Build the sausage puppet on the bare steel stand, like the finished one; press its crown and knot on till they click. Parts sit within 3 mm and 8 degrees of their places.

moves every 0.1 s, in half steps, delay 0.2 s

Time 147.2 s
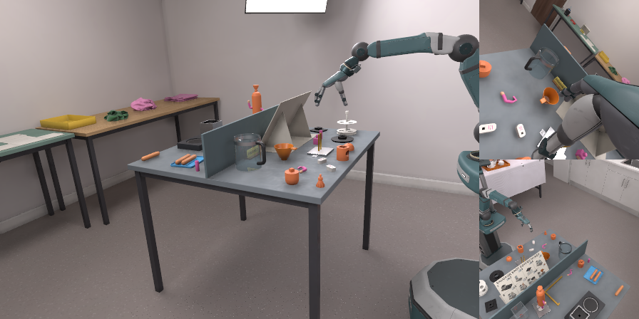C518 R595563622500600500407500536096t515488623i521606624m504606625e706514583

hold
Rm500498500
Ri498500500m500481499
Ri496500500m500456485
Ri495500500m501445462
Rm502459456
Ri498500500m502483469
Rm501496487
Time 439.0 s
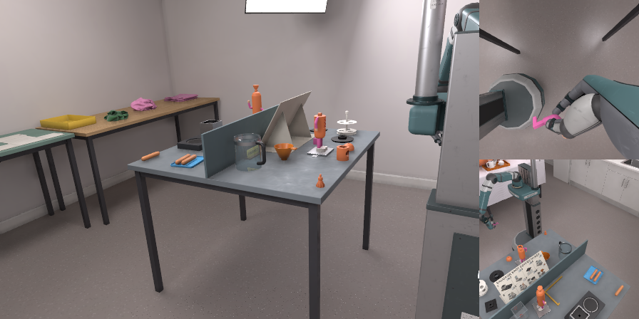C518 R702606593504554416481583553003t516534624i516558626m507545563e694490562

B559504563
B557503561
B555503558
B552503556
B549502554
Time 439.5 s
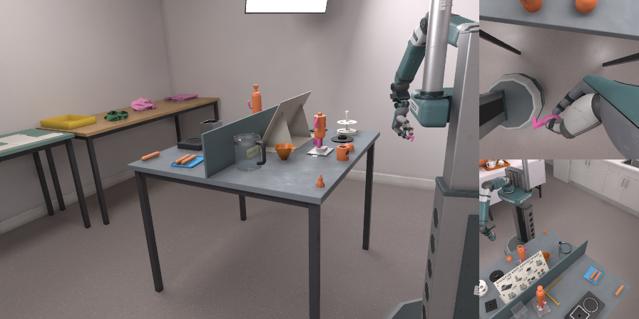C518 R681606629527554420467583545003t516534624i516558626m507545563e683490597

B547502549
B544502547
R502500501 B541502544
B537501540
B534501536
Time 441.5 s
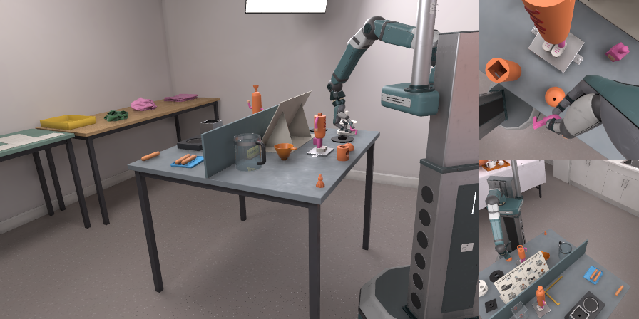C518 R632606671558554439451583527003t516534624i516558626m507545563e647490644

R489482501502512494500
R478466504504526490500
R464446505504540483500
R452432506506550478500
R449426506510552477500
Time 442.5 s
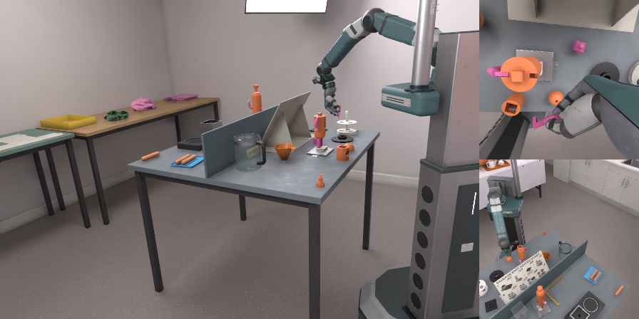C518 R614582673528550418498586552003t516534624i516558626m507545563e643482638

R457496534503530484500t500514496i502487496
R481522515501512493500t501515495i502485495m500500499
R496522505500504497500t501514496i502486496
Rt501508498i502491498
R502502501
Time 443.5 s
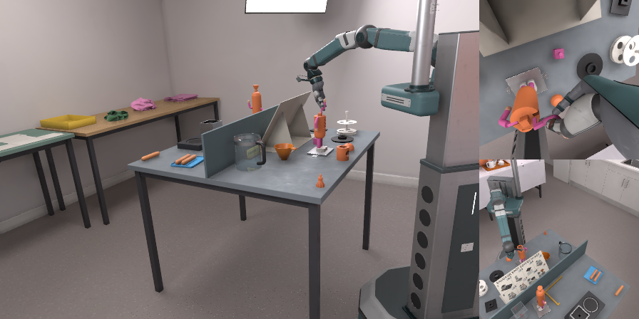C518 R600578682508552415531580551003t516534624i516559626m507545563e638497641

R500512500502500501500
R500510497
R498510499
R498516499
R500520500
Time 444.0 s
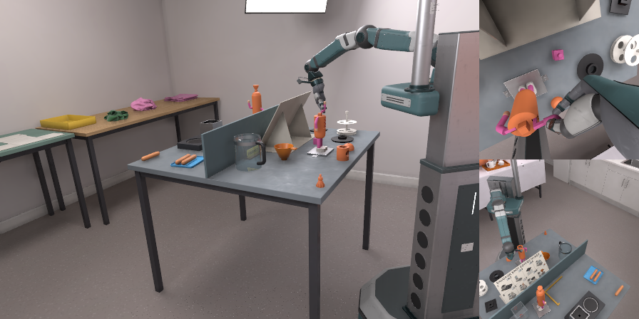C518 R601581682506553415531579552003t516534624i516559626m507545563e638498641

R500520500
R500516500
hold
R500502500
hold
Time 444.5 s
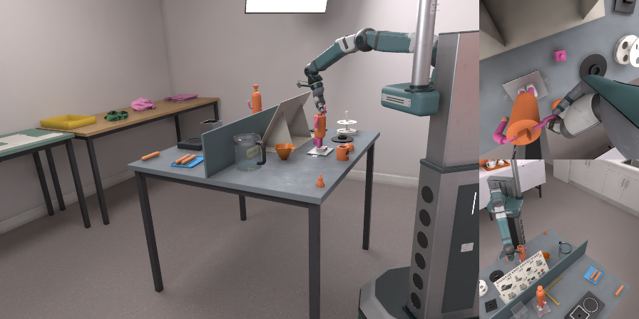C518 R600586682506553415531579552003t516534624i516559626m507545563e637501642

hold
Rt501505499i501495499
Rt500501500i500500501
Rt500498500i500502500
Rt500496500i499503499
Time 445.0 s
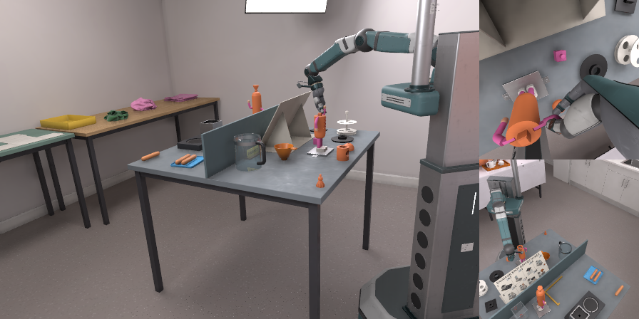C518 R600586682506553415531579552004t516533624i516559627m507545563e637501642

Rt500493500i499509499m500500502
Rt500494500i500508498m500499505
Rt500499500i500504499m500499504
Ri500499499m500498505
Rm500498504
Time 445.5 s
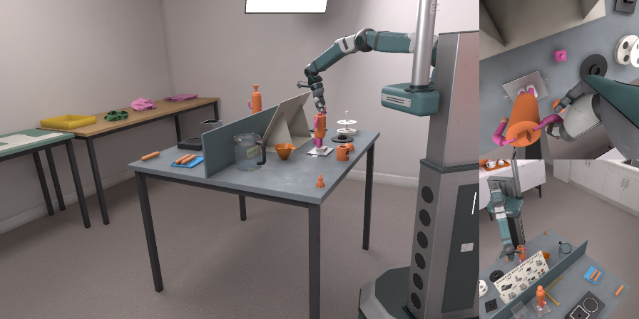C518 R600586682506553415531579552014t515527624i515567626m507544567e637501642

Ri500498500m500499504
hold
Ri500499500
Rm499501502
R501494508t499489500i500511500
R499486523500502500500t499477500i500523500
R502474525503504503500t500477500i500522500m500501501
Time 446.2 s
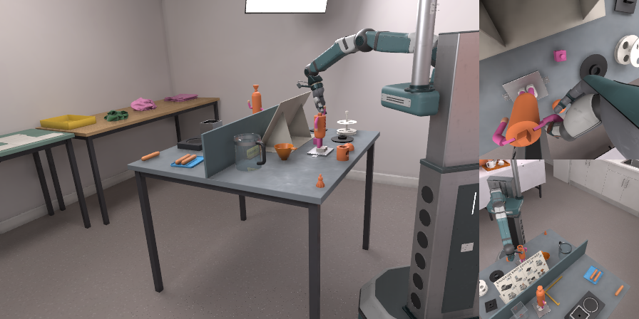C518 R600586682506553415531579552011t516528625i515565626m506543573e637501642

R511464512510506506500i500514499
R518460489521506510500
R523470464525506514500
R526480449528506517500
R530488441531506516500
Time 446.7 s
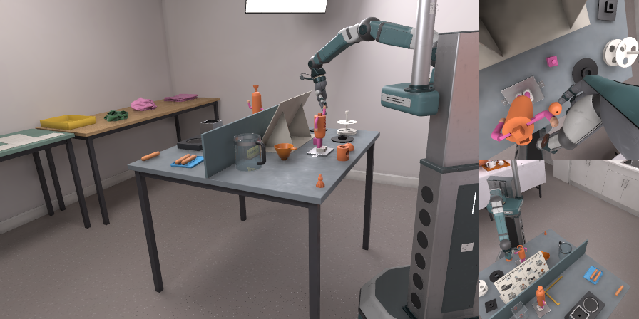C518 R603578684499562421529575559048t515504625i515589625m506544574e640490640

R538494429537506522500
R543504421540508524500
R544518419539508526500
R538530429536508523500
R528532450525506517500
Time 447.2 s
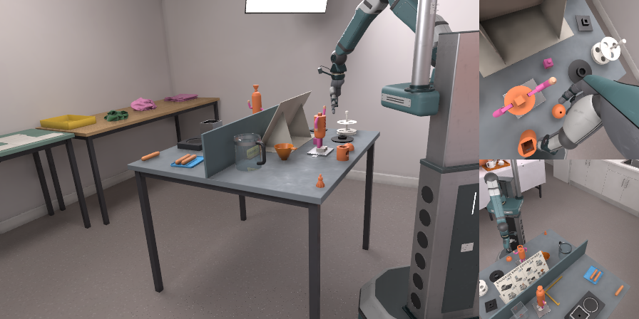C518 R611577667480582447520557580049t515503625i515590625m506544574e651456622

R517526472513502509500
R508514488
hold
R500500500500500500500
hold
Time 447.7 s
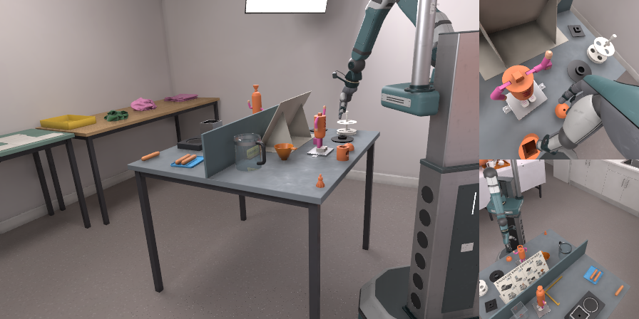C518 R616583658469587462517545588049t515503625i515590625m506544574e655449615

hold
B498500499
B489500495
R501500498 B475500490
B461501485
B450501482
B445501481
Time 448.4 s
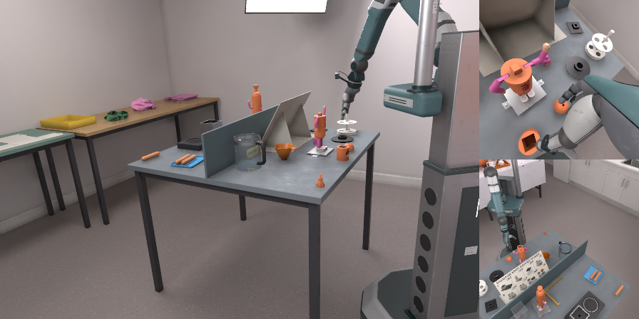C518 R619584653468587462519545587049t515503625i515590625m506544574e657449611

B445501481
B451501481
B461501485
B474500491
hold
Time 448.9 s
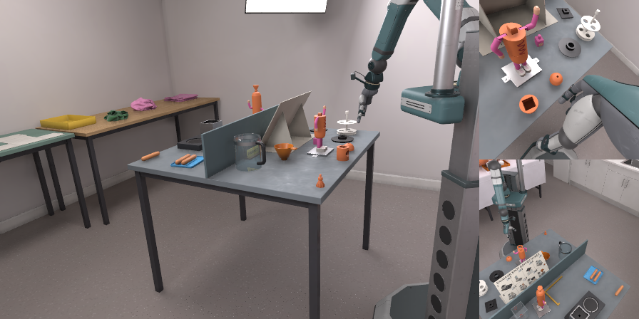C518 R630583629465587465525545586049t515503625i515590625m506544574e664449585

hold
hold
hold
hold
hold
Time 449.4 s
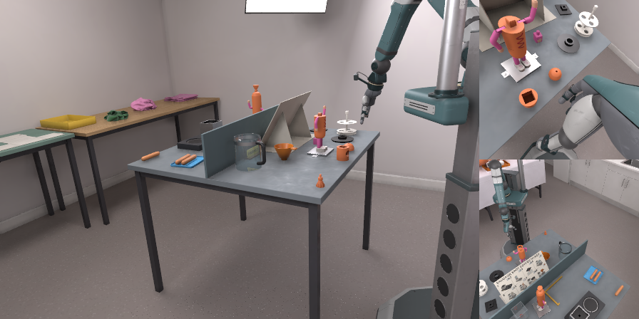C518 R631584626465587465526545585049t515503625i515590625m506544574e665449579

hold
R492518506512502508500
R485538511527504515500
R476558519540506524500
R469572523549506532500
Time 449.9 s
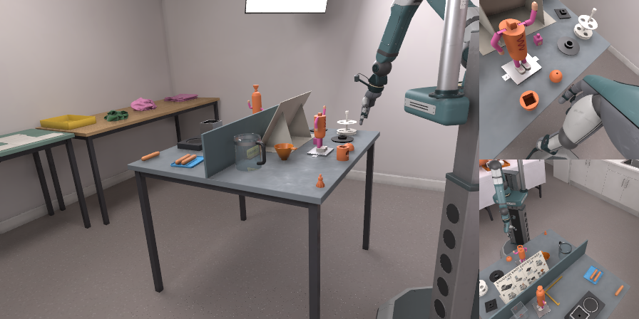C518 R630586626462588471525540588049t515503625i515590625m506544574e664450580

R469578523551506536500
R470576522549506538500
R477562517540504533500
R485544511528504522500
R493524505515502513500
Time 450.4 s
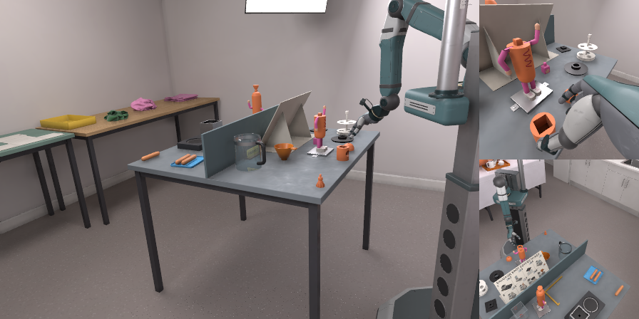C518 R621605634436576509523508597049t515503625i515590625m506544574e653473596

hold
hold
hold
R495516503
R488532505500498500500
